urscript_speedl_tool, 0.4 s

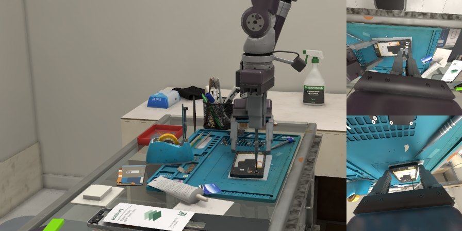R 177 459 1357, -12 80 -59, 98 0 -19, 74. L 174 357 1235, -1 100 0, -44 0 -90, 14. Base. Camera 486, -1 26 96, 100 3 0

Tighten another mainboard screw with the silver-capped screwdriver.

speedl(in_tool([0.000, 0.000, 0.000, 0.00, 0.00, 0.00]), a=5) # right
rq_move(71) # right
speedl(in_tool([-0.002, -0.001, 0.000, 0.00, 0.00, 0.97]), a=5) # left
rq_move(255) # left
set_base([0.000, 0.000, 0.000])
